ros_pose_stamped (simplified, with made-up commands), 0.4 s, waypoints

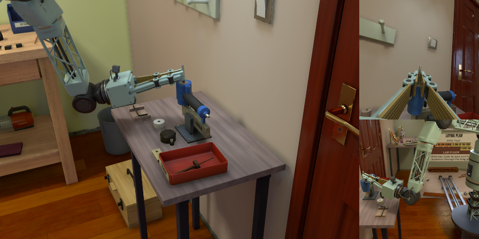R 969 419 192, 90 -37 22, -38 -92 0, 7. Base. Camera 538 -681 672, 32 81 -48, 92 -38 -3
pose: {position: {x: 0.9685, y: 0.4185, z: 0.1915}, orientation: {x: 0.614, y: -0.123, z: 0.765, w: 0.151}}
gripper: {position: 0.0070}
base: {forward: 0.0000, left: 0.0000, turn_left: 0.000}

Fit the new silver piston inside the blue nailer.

pose: {position: {x: 0.9684, y: 0.4184, z: 0.1888}, orientation: {x: 0.617, y: -0.123, z: 0.762, w: 0.151}}
gripper: {position: 0.0203}
base: {forward: -0.0001, left: 0.0000, turn_left: 0.000}
